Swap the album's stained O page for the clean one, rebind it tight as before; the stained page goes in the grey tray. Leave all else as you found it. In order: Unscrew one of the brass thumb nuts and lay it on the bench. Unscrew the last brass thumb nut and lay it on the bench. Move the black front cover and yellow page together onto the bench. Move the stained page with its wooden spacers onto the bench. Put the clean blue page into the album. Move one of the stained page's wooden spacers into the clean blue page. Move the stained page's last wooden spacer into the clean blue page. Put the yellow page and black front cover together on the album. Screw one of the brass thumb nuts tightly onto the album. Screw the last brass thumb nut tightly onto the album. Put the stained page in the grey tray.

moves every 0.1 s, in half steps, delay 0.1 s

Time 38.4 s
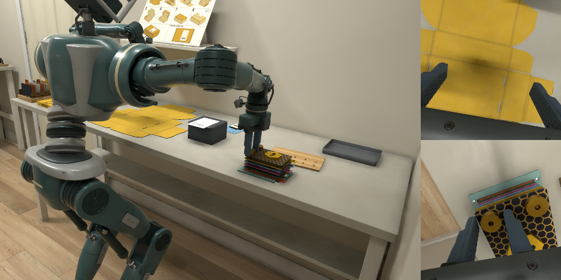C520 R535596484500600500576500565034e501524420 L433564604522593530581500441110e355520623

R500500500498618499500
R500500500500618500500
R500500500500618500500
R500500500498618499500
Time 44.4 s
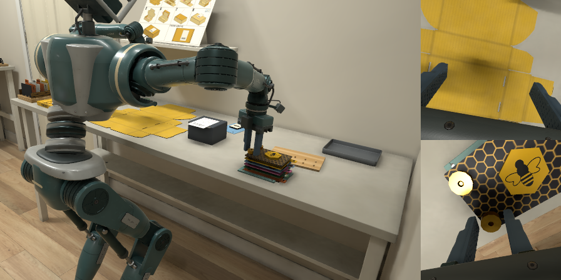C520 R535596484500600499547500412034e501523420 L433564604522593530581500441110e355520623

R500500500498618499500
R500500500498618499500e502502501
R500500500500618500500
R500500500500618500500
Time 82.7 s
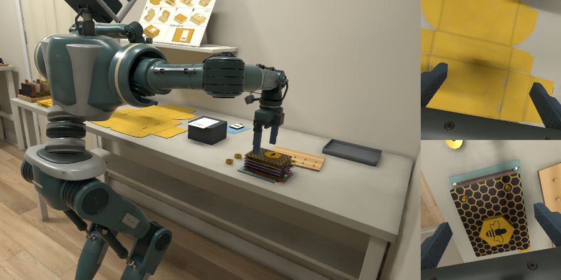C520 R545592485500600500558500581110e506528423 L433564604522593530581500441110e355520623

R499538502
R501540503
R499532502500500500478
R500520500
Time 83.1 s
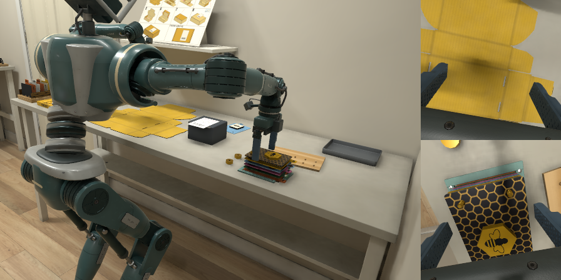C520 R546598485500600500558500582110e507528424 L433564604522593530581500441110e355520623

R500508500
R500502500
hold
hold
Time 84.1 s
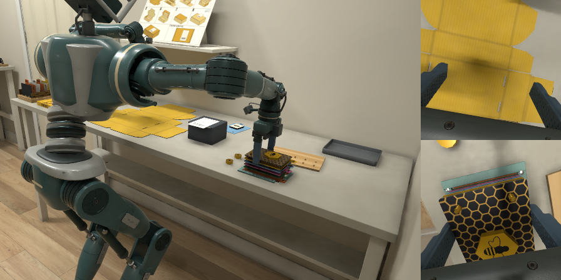C520 R545601485500600500558500582094e507528424 L433564604522593530581500441110e355520623

R502452501
R507452497
R528466482
R550482465
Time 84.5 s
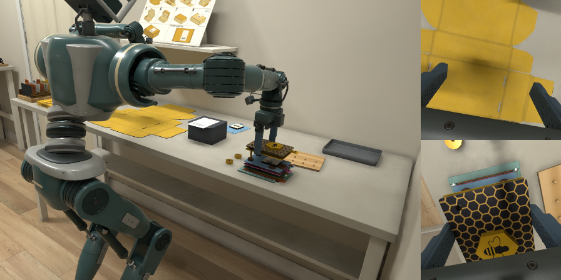C520 R546592485500600500558500582094e506527423 L433564604522593530581500441110e355520623

R570492451
R586498440
R590502437
R587510438
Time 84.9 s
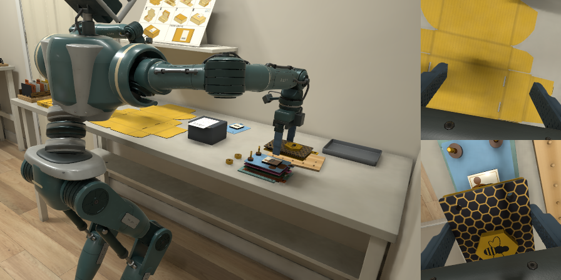C520 R561589475499600500558500582094e507528424 L433564604522593530581500441110e355520623

R575534445
R562560456
R541580471
R521588485
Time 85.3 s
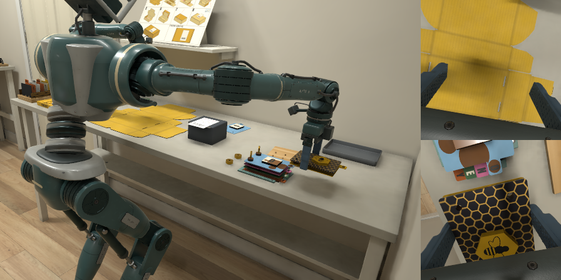C520 R577596463499600501558500582094e512533429 L433564604522593530581500441110e355520623

R508568495
R501542498
R500522500
R500510500498500499514
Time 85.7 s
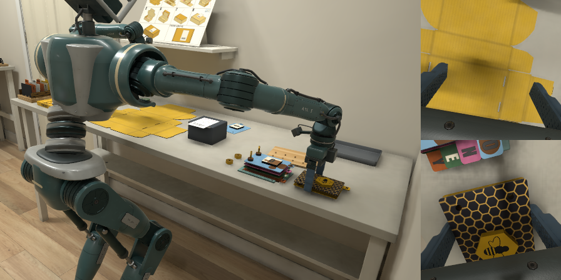C520 R580611461499600500558500582094e514537432 L433564604522593530581500441110e355520623

hold
R501504503
hold
hold
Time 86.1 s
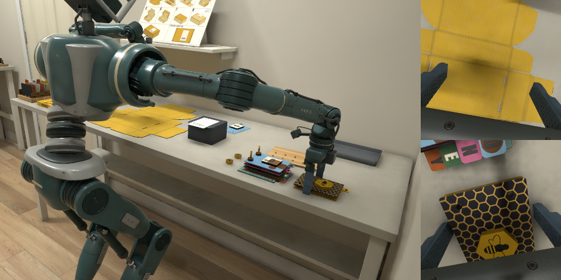C520 R580611461500600500558500582108e514537432 L433564604522593530581500441110e355520623

R501484503
R500460504502502501460
R498438503505522499500
R492428509510546495500
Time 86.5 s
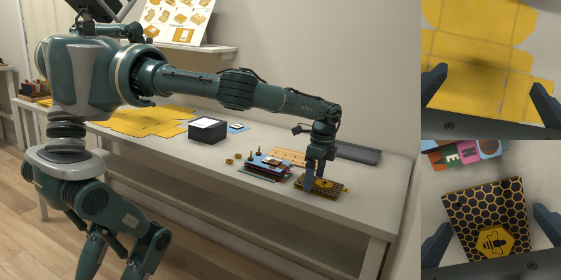C520 R580607461500600500558500581103e514536431 L433564604522593530581500441110e355520623

R474426524519572493500e461466460
R454428537526592492500e446458451
R439448547532602498500e438452453
R427470554536604503500e436452459
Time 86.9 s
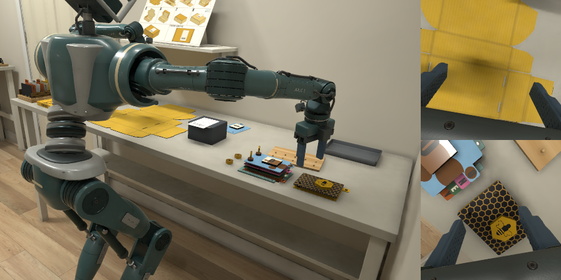C520 R575591466509599512590487542068e505528423 L433564604522593530581500441110e355520623

R420488559538602507500e436458463
R421500557540594511500
R438516544535576512500
R462528528524552510500
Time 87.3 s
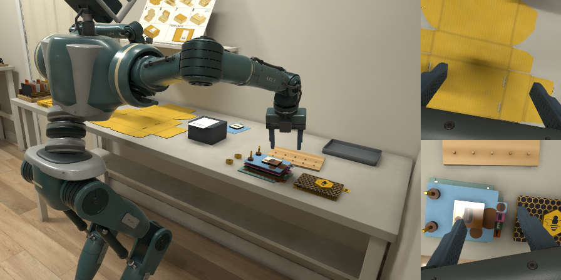C520 R558587478521593529593490464068e492519415 L433564604522593530581500441110e355520623

R482524515515526507500
hold
hold
hold
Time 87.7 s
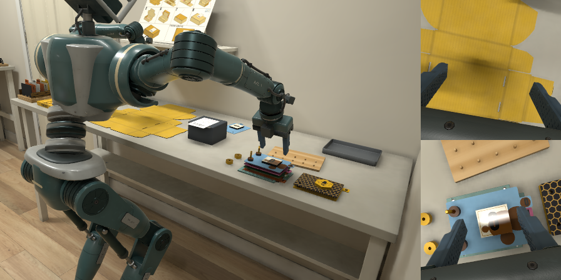C520 R553592482524591535582500442068e489517414 L433564604522593530581500441110e355520623

R500514500
R500528500
R500534500
R500534500
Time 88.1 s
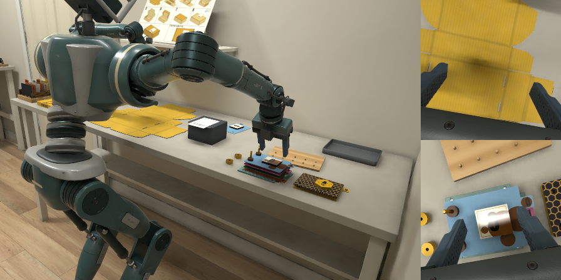C520 R553594482524591535582500443068e490517414 L433564604522593530581500441110e355520623

R498530499
R498522499498502499478
R500512500
R500504500500500500500
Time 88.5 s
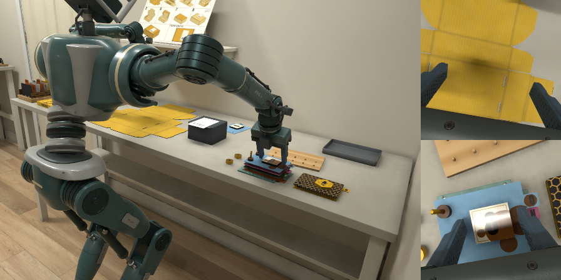C520 R553601482524591534582500442068e492518416 L433564604522593530581500441110e355520623

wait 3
R500500500500500500491
hold
hold
R500482500
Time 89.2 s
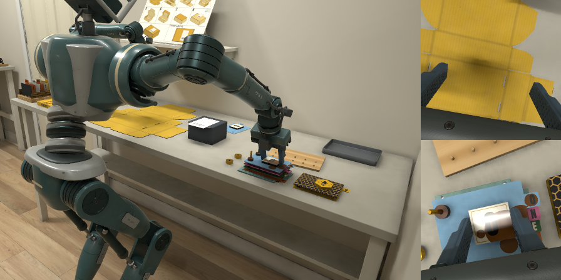C520 R553601482524591534582500442051e493518416 L433564604522593530581500441110e355520623

R502464501
R500456500
R499456502
R497458512
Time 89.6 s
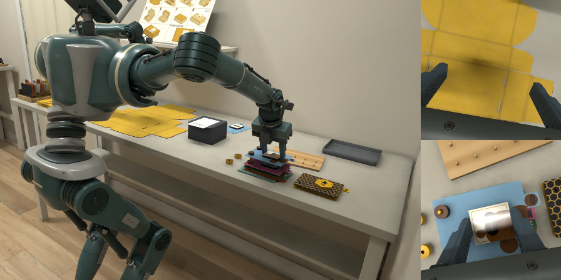C520 R553595482524591534582500442051e490517415 L433564604522593530581500441110e355520623

R495466527
R486476557
R480488586
R475498602
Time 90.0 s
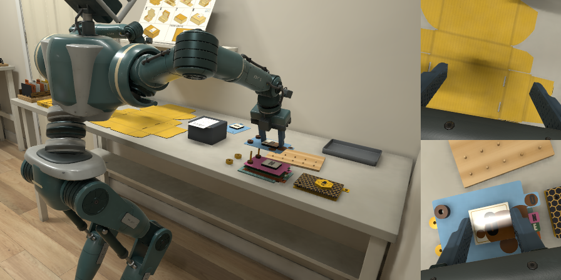C520 R551587489524591534582500442051e491516416 L433564604522593530581500441110e355520623

R475506607
R473514605
R472522607
R476538600
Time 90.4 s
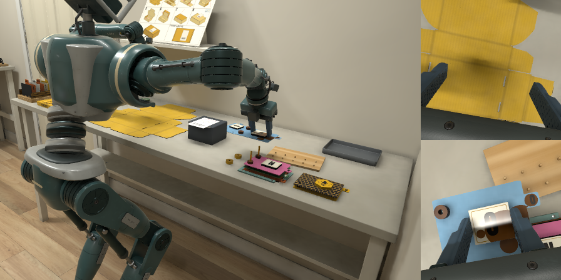C520 R545589512524591534582500442051e506525424 L433564604522593530581500441110e355520623

R478554590
R483568567
R488574542
R493560519
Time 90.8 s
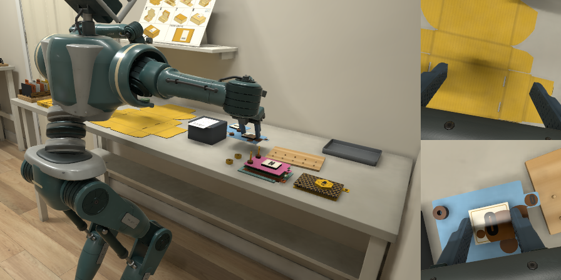C520 R541600531524591534582500442051e519544438 L433564604522593530581500441110e355520623

R497540505
R500522500
R500508500500500500515
hold
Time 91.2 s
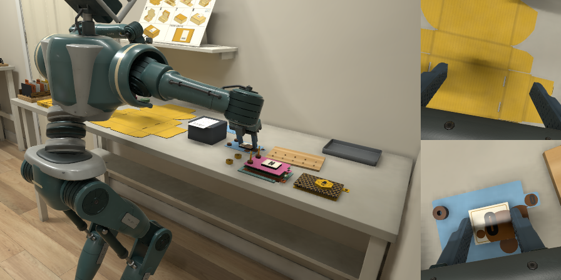C520 R540610534525591534582500442051e520549441 L433564604522593530581500441110e355520623

hold
hold
hold
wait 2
R501478503499496502500
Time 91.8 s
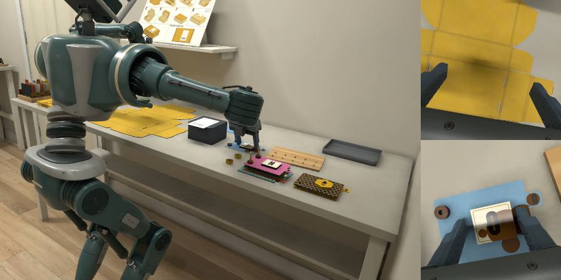C520 R540610534525591534582500442066e520549441 L433564604522593530581500441110e355520623

R498460511497488501503
R495462544493470500500
R490474578489452503500e528550578
R488486596488440504500e530548600
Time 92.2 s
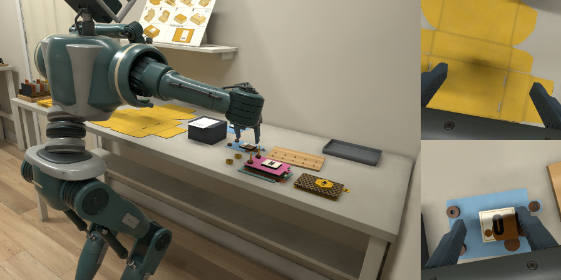C520 R539604538520592534588499452069e521551445 L433564604522593530581500441110e355520623

R486494599491432504500e523544608
R486498597493430503500
R485500594498430503500
R485500594502428504500
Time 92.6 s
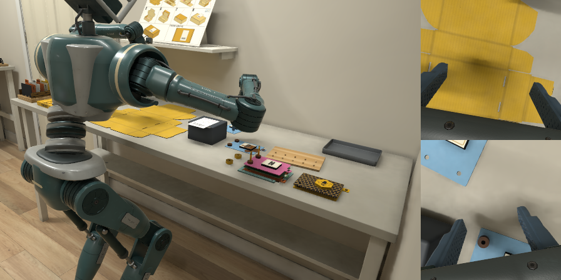C520 R537602559500595532600500499069e526561468 L433564604522593530581500441110e355520623

R487500595507430504500
R486500599510432503500
R486502599511434505500
R490508583511446505500
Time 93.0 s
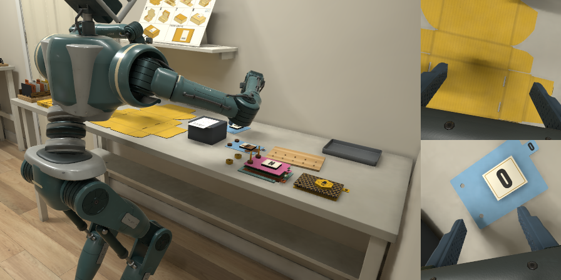C520 R533602580480593530586503551069e525563493 L433564604522593530581500441110e355520623

R492512559511464502500
R498510529507482500500
R502504508
hold
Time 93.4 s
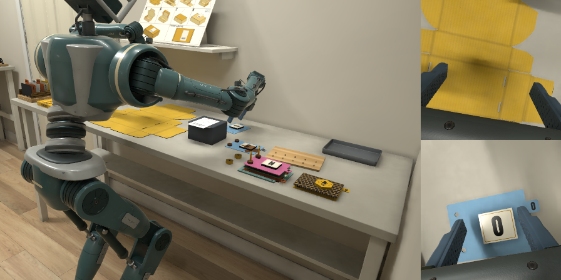C520 R531603594468590528567500574069e520562510 L433564604522593530581500441110e355520623

hold
hold
hold
R507512497498502499500
R512524496498504499500
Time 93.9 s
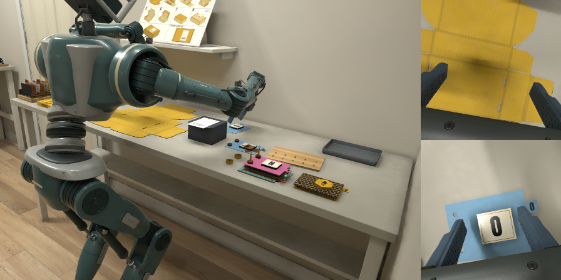C520 R532603594469590529567500574069e520562510 L433564604522593530581500441110e355520623

R508530498500504500500
R503526499502502501476
R500516500
hold
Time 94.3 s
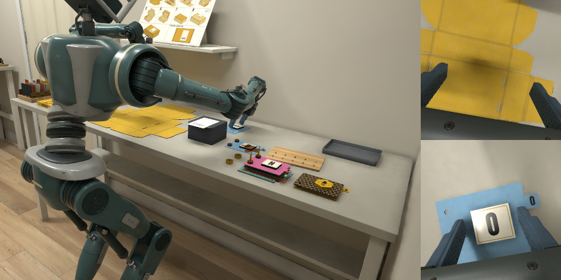C520 R533609594469591529569500572065e519564509 L433564604522593530581500441110e355520623

R500502500
hold
hold
R501478498498504499492
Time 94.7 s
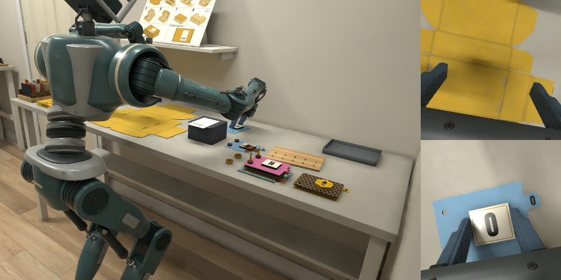C520 R533610593469590529569500572051e519565509 L433564604522593530581500441110e355520623

R502452492497510498500
R507428474494518499500e523470467
R509420454494526499500
R514430431494530499500
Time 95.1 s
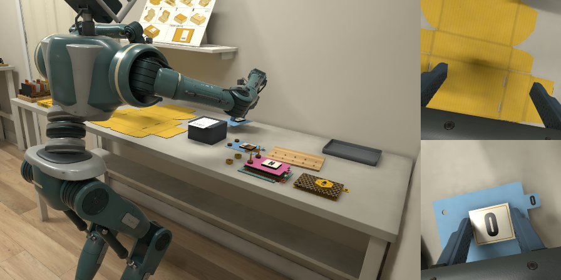C520 R534598589474592530576501565051e522561506 L433564604522593530581500441110e355520623

R516446416494532499500
R516460404494534499500
R517472398494536499500
R518482397494536499500
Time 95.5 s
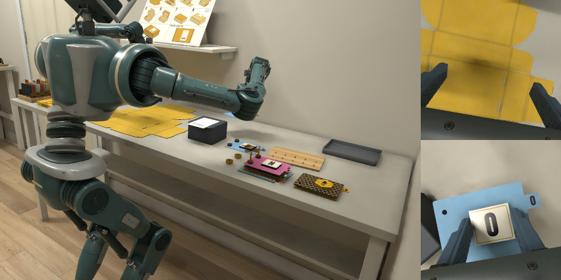C520 R538587570484594531590501543051e528558487 L433564604522593530581500441110e355520623

R518490397497536498500
R518494394497538498500
R518496394498540499500
R520498395499538497500
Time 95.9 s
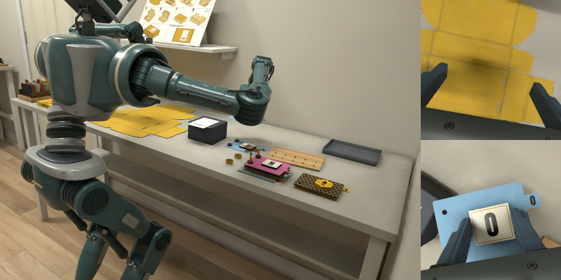C520 R541585547495595532599500515051e527554463 L433564604522593530581500441110e355520623

R521500393501538498500
R518500394503538499500
R518500394503538499500
R518500394504538498500e432416416
